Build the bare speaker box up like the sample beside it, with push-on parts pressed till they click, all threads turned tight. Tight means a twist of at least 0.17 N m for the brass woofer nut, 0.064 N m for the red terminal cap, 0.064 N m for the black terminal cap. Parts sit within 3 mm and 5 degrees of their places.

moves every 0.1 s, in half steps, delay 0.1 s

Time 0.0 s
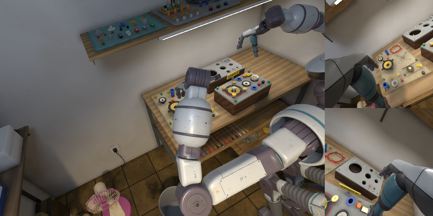C544 R611658523500600500455501589119t521486652i530630654m506630655e732639518 L507660422500600501544501410119t521514652i530370654m506370654e498677311

hold
R497500500
R485500493e490488500
R467498484500498500500e477472499
R447498474e460452496
R435498468498498501500e453440492
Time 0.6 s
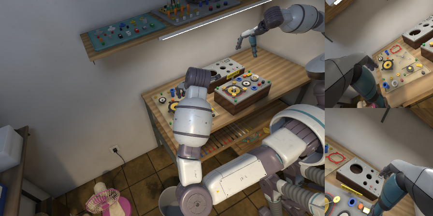C544 R608658522500600499455501589119t521486652i530630654m506630655e729636518 L507660423500600501544501410119t521514652i530370654m506370654e498677311

R433500465e447436488
R438498468500500500500e448430483
R447500474501502502500e457436481
R462500481501502502500e468452483
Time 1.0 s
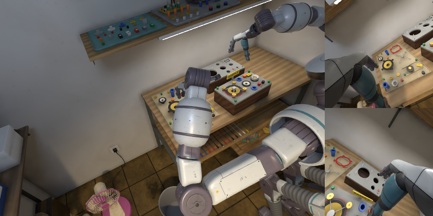C544 R594658515501600499454501589119t521486652i530630654m506630655e718622516 L507660422500600501544501410119t521514652i530370654m506370654e498677311

R479502488e480472490
R492500496
hold
hold
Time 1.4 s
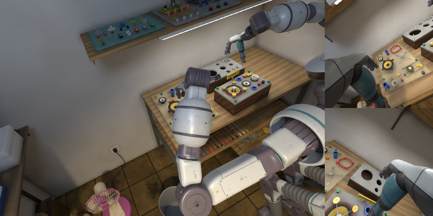C544 R589658512500600499455501589119t521486652i530630654m506630655e714615513 L507660422500600501544501410119t521514652i530370654m506370654e498677311

hold
hold
B500502501
B499505503
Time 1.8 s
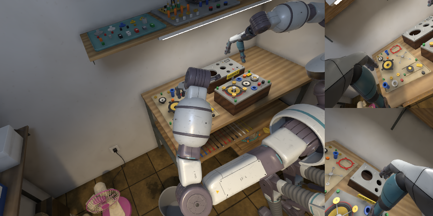C544 R589658512500600499455501589119t521486652i530630654m506630655e714615513 L507660422500600501544501410119t521514652i530370654m506370654e498677311

B499510506
B499515509
B498519511
B498522513
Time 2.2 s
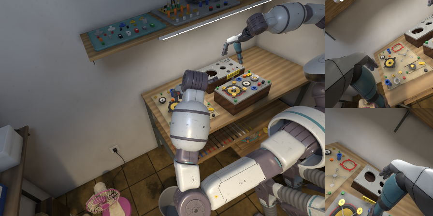C544 R582658508500600499453501588119t521486652i530630654m506630655e708616512 L502660417500600501546501411119t521514652i530370654m506370654e495677306

B497526515
B497529517
B496532519
B496534520
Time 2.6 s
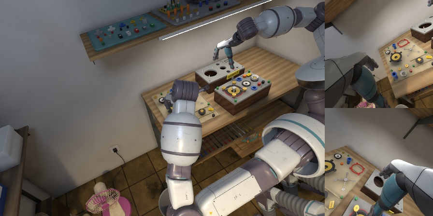C544 R566658498500600499449501586119t521486652i530630654m506630655e693616508 L490660403500600501550501413119t521514652i530370654m506370654e489677293

B496536521
B496537522
B496538523
B496539523
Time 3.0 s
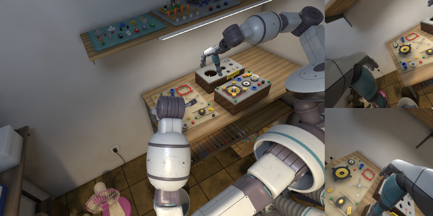C544 R544658482500600499444501583119t521486652i530630654m506630655e671616501 L474660383500600501556501417119t521514652i530370654m506370654e481677274

B496539523
B496538523
B496537522
B496535521
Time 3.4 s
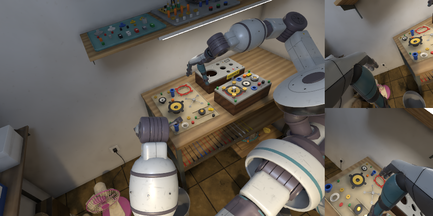C544 R522658464500600499438501579119t521486652i530630654m506630655e647616492 L459660360500600501561501421119t521514652i530370654m506370654e473677252

B496533520
B496531519
B497529517
B497525515
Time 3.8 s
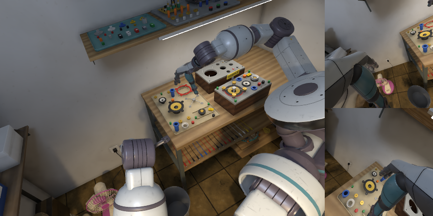C544 R504658448500600499434501575119t521486652i530630654m506630655e627615482 L448660341500600501566501424119t521514652i530370654m506370654e468677233

B498522513
B498518510
B499514508
R501500502 B499509506
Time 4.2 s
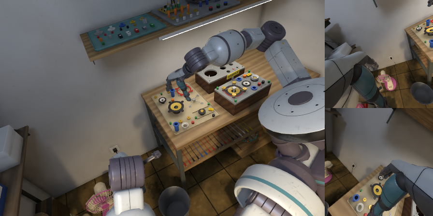C544 R494658437500600499431501573119t521486652i530630654m506630655e614615475 L441660328500600501568501427119t521514652i530370654m506370654e465677220

B500505503
hold
hold
hold
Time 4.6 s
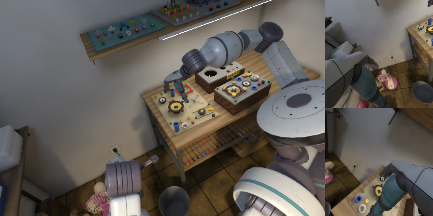C544 R491658435500600499431501572119t521486652i530630654m506630655e611615473 L440660325500600501569501427119t521514652i530370654m506370654e464677216

hold
hold
hold
Ri499500500m500492500
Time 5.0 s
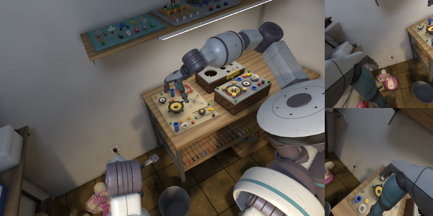C544 R491658435500600499431501572119t521486652i530630654m506630655e611616474 L440660325500600501569501427119t521514652i530370654m506370654e464677216

Ri496500500m500468494
Ri493500499m501438471
Ri493500499m502435445
Rm502459451
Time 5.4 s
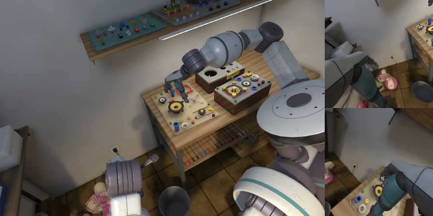C544 R491658435500600499431501572098t521486652i525629653m506581639e611616473 L440660325500600501569501427119t521514652i530370654m506370654e464677216

hold
Rm501497491
Rm501499493
hold
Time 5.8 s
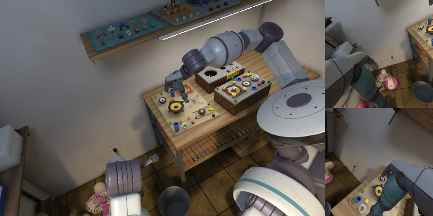C544 R491658435500600499431501572085t521486652i522629653m508555598e611616473 L440660325500600501569501427119t521514652i530370654m506370654e464677216

hold
R502524506t500502501i500491502e490538514
R504550517500502500500t500505501i500488502e496560525
R508574539500504500500t500508501i500486501e511560526
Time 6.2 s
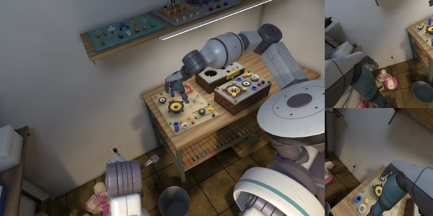C544 R492661436500600499431501572082t521487652i522625654m509554593e610618475 L440660325500600501569501427119t521514652i530370654m506370654e464677216

R513578560500508500500t500510501i500488500e532548524
R518574576500510500500t500512501i500489500
R519564582500510500500i500490499
R521558588500510500500i500489493
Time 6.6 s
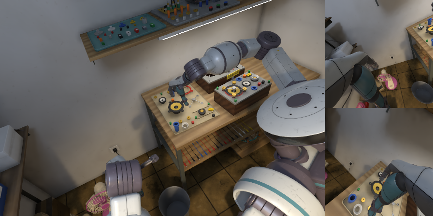C544 R495677449500600500435501576061t522500655i522609654m509554593e615630480 L440660325500600501569501427119t521514652i530370654m506370654e464677216

R521554591500512500500t500502498i501490487e545536515
R520552594500512500500t499505499i502490483e543532511
R520548594501512502500t500508499i503491487e541530510
R521548595501512502500t500509498i502491493e540530508
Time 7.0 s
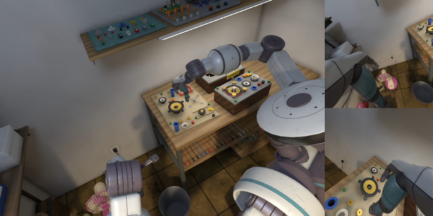C544 R499688469500600499441501581048t521505653i524594639m509554593e624638483 L440660325500600501569501427119t521514652i530370654m506370654e464677216

R523544597500512500500t501509493i502490498e535530507
R523546597500512500500t502511485i501490500e532532507
R521544595501512502500t502512482i500495500e530522503
R523548594503512500500t501511486i500496500
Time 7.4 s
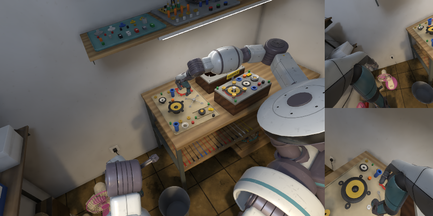C544 R503698489500600498449501586029t523519643i526582635m509554593e632644485 L440660326500600501569501427119t521514652i530370654m506370654e464677216

R521546595503512500500t500510493
R520548594500510500500t500509498
R521554591500510500500e514522502
R521560584503510500500
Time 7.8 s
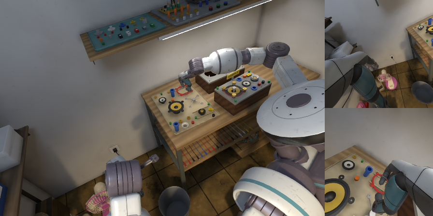C544 R508708509500600498456502590015t524531633i526580635m509554593e636650486 L440660325500600501569501427119t521514652i530370654m506370654e464677216

R516564570503510500500t500502500
R509564540t500502500
R502552516t500502500
R498530501t501500500i500498500
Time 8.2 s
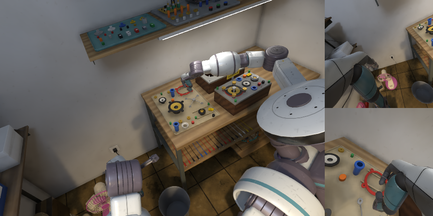C544 R511721522501600499461501592012t524535633i526580635m509554593e637656486 L440660326500600501569501427119t521514652i530370654m506370654e464677216

Rt501505498i501493498m500500497
Rt500502500i500500501m499500500
Rt500505499i500497499m500500499
Rt500499501i500504501m500500502
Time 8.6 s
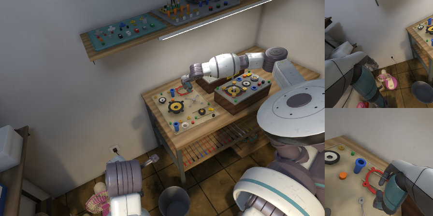C544 R511724521500600499461501592007t524538632i526576635m508554592e637658486 L440660325500600501569501427119t521514652i530370654m506370654e464677216

Ri500502500
R500504500t500498501
R501526502e500502500
R504548502
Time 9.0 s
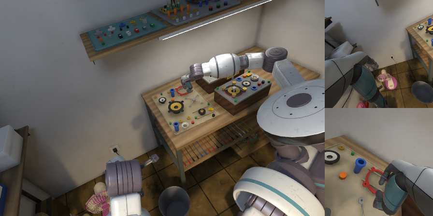C544 R511724522500600500461500592009t524537633i526579635m509554593e637658486 L440660325500600501569501427119t521514652i530370654m506370654e464677216

R501548502
R501536502
R500516500
hold
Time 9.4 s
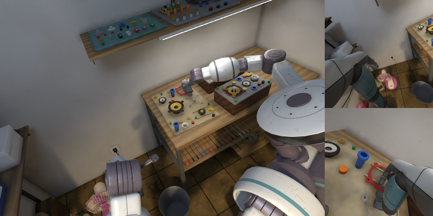C544 R511733522500600500461500592009t524537633i527578634m509554593e636661486 L440660326500600501569501427119t521514652i530370654m506370654e464677216

hold
R500504500t500503500i500499501
Rt500506500i500496501
hold
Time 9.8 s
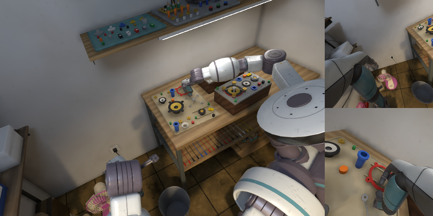C544 R511733522500600500461500592008t524538633i527578635m509554593e636661486 L440660325500600501569501427119t521514652i530370654m506370654e464677216

Rt500504500i500496501
Rt500502500i501496501
Rt500502500i501495501
Rt500503500i501495500
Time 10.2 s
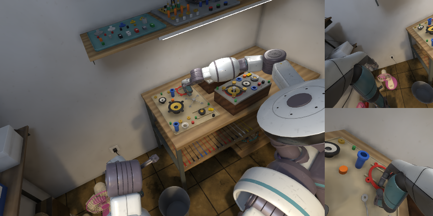C544 R511733522500600500461500592000t524543634i527573635m509554593e637661486 L440660325500600501569501427119t521514652i530370654m506370654e464677216

Rt500504500i500495500
Rt500499500i499500500
Rt500502498i500497498m500500498
R500502500m500500497
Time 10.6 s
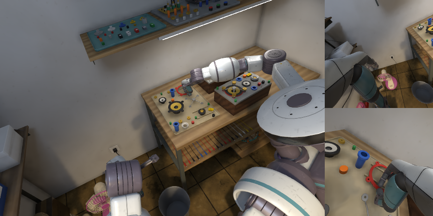C544 R511733522500600500461500592000t524545634i527570636m509554593e637661486 L440660325500600501569501427119t521514652i530370654m506370654e464677216

R500496500t501504498i501496498m500500496
R500490500m500500497
R500484500t501505498i501495498m500500497
R500482500
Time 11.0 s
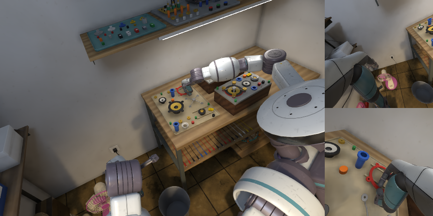C544 R511732522500600499461501592000t524545633i528569635m509555589e637661486 L440660326500600501569501427119t521514652i530370654m506370654e464677216

R500480500t501506498i501494498m500500498
R500478500i501494497m500500498
R500478500
R500478500t500508497i501492496m500500498
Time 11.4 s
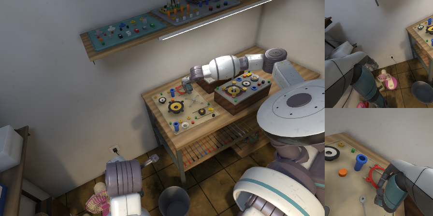C544 R511728522500600500461501592000t524545633i527569636m509555586e637660486 L440660325500600501569501427119t521514652i530370654m506370654e464677216

R500486500e497488500
Rt501509496i502491495m500500498
Rt501510495i502490494m500500498
hold
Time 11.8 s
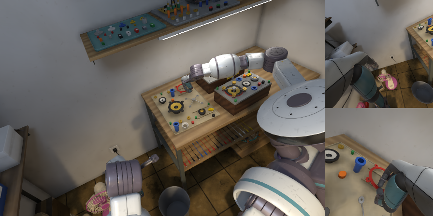C544 R511725522500600499461501592000t524545634i527569636m509555584e637658486 L440660325500600501569501427119t521514652i530370654m506370654e464677216

Rt501511495i502488493m500500498
hold
R503486500
R506464501t502512494i503487492m500501499
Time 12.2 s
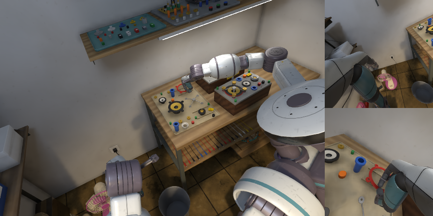C544 R511725522500600499461501592000t524545634i527569636m509555582e637658486 L440660325500600501569501427119t521514652i530370654m506370654e464677216

R517438503
R535420507501498502500t502513493i503486491m500501498e538472495
R554414510502498503500e560470491
R569420514502498503500t502514493i500485491m500500498e571476489
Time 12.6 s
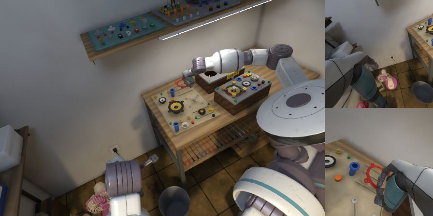C544 R516712523499600500460499592000t524546634i532568636m509556581e642654486 L440660325500600501569501427119t521514652i530370654m506370654e464677216

R579432517502498503500e581486486
R586442517502496503500e585492481
R590450519502496503500
R596458520502496503500
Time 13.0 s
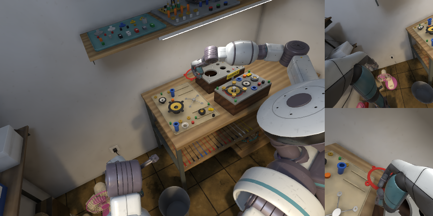C544 R533697527496600503458496591000t522545634i527569637m509556579e659651483 L440660326500600501569501427119t521514652i530370654m506370654e464677216

R598468521502496503500
R601478521503496505500
R598498521503496505500e594518460
R593522520502496503500
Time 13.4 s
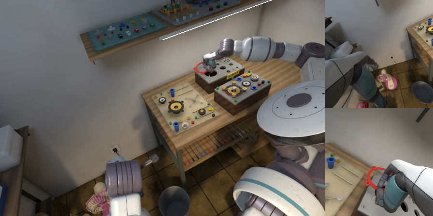C544 R554691531493600505456492589000t522545634i527569637m509556579e679654476 L440660325500600501569501427119t521514652i530370654m506370654e464677216

R569538514501496502500
R535546507
R507536503500500500500
R498518501
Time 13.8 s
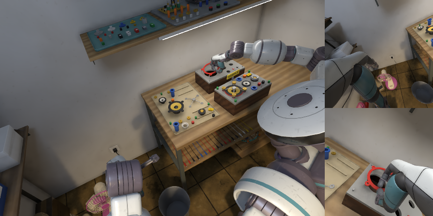C544 R566699534491599506454491588000t522545634i527569637m509556579e692658470 L440660325500600501569501427119t521514652i530370654m506370654e464677216

hold
hold
Rt505515492m500500499
hold
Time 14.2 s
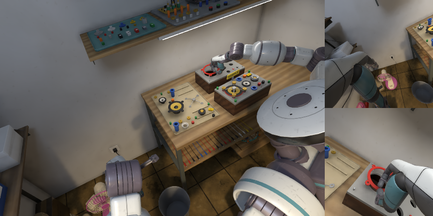C544 R566700534491599506454491588000t523545634i527569637m509556579e692659470 L440660325500600501569501427119t521514652i530370654m506370654e464677216

R498500501500502500500
R497500500496508505500
R494502499491516511500
R494504499488520514500
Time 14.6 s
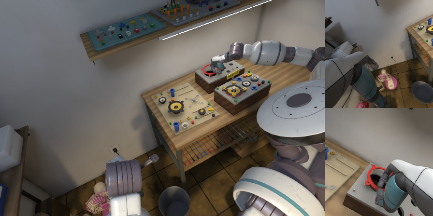C544 R565700534489599504458491590000t523545634i527569637m509556578e692659470 L440660325500600501569501427119t521514652i530370654m506370654e464677216

R496504501489518513500
R497504500494510509500
R499506498498504504500
hold
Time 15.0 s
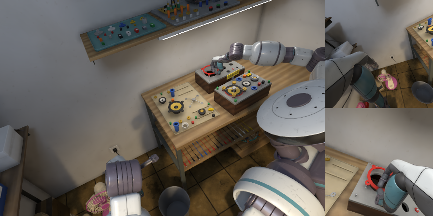C544 R564701533482598500468494595000t523545634i527569637m509556578e692659470 L440660326500600501569501427119t521514652i530370654m506370654e464677216

hold
hold
R501502502498500501500
R501504502
R500506500498498501500
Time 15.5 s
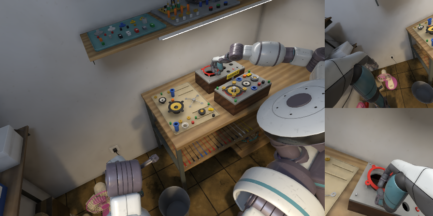C544 R564702533481598499468495595000t523545634i527569637m509556578e692660470 L440660325500600501569501427119t521514652i530370654m506370654e464677216

R499508498
R500508500
R502508499t506515492i503486490
R502512499
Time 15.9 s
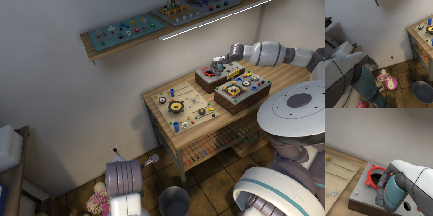C544 R564703533481598498467495594000t523545634i527569637m509556578e693660470 L440660325500600501569501427119t521514652i530370654m506370654e464677216

R500516500
R500518500
R500518500
R500514500t506511494i502489493
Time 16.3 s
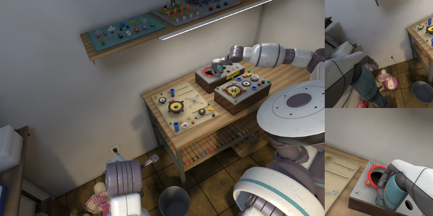C544 R564706533481598498467495594000t523545634i527568636m509556578e693661470 L440660325500600501569501427119t521514652i530370654m506370654e464677216

R500510500t505507497i501493496
Rt504508496
R500506500t504510495i502491495
Rt504512494i502490494
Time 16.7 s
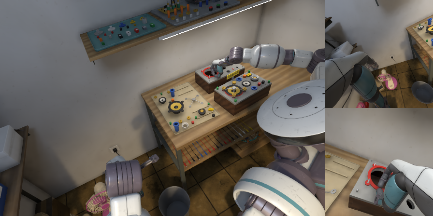C544 R564708533481598499467495594000t524544634i527568636m509556578e693661470 L440660325500600501569501427119t521514652i530370654m506370654e464677216

Rt504513494i503489493
Rt503510496i502491495
Rt501503498i500497498
Rt499499500i499500500
